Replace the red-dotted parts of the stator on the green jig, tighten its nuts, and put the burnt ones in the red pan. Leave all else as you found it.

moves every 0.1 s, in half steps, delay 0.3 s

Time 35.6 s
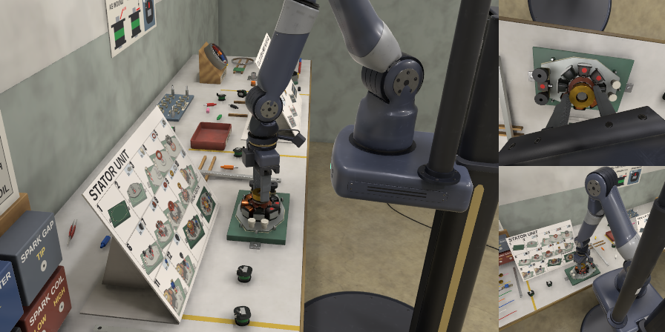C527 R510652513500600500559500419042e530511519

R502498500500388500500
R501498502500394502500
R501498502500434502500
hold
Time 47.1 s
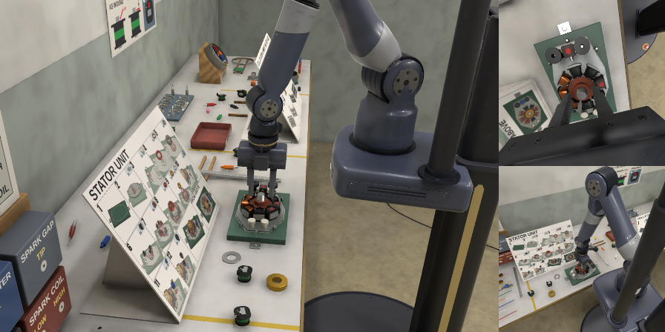C527 R510653513500600500599500489038e529512519

R502502500
R502508500500498502500
R500510502
R500510502
R501506502
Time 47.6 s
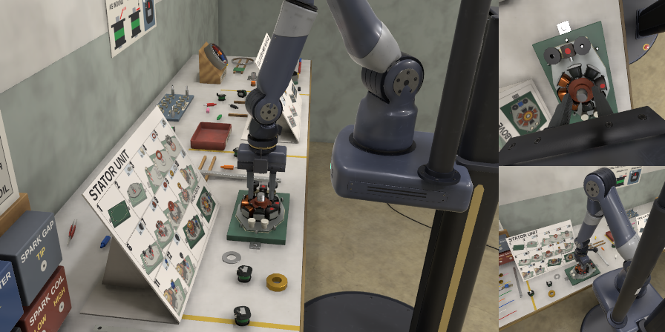C527 R510654513500600500599500489038e528513519

R502498500
hold
R501500502
R501500502
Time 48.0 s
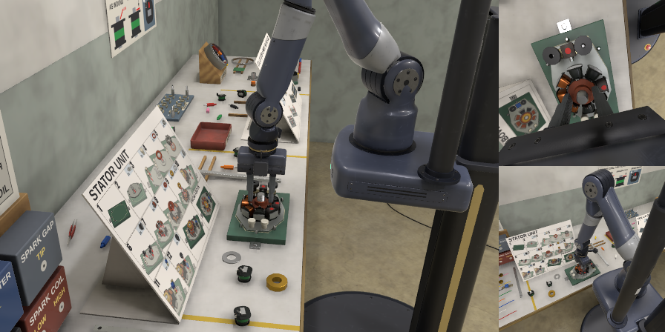C527 R510655513500600500599500490038e527514519

hold
hold
R502500500500500500487
hold
hold
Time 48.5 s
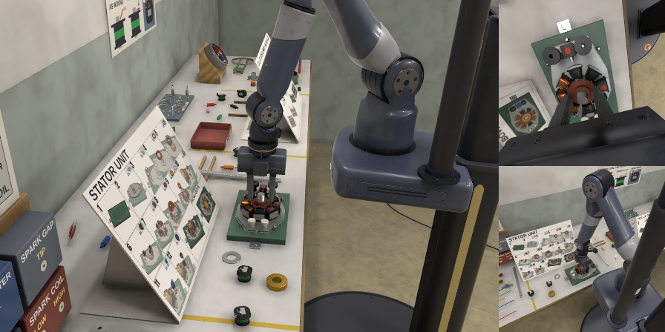C527 R510655513500600500599500490038e527514519

hold
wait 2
R501492502
R501484502
R501482502
